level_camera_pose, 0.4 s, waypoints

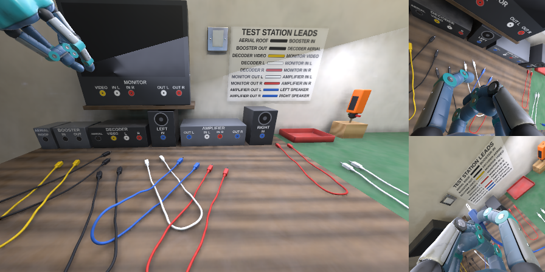R 301 -392 302, 0 55 84, 1 84 -55, 0, tips 0 16 99, 10 0 122, 0 -16 75, -10 0 121. L -244 -39 303, 23 75 62, 26 -66 70, 0, tips 0 -15 98, 15 0 123, 0 16 74, -15 0 123. Base. Head 0 20. Camera 1060, 0 35 94, 100 0 0
R575402326500555584501584445000t500500500i500500500m500500500r500500500 L439490326523575562526434570000t500500500i500500500m500500500r500500500 B500500500 E500500

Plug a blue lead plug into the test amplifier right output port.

Rt500508487i482500489m500498505r517500490 L439490326522575562526434570000t500492487i501500499m500501505r499500499 B500500501 E497500
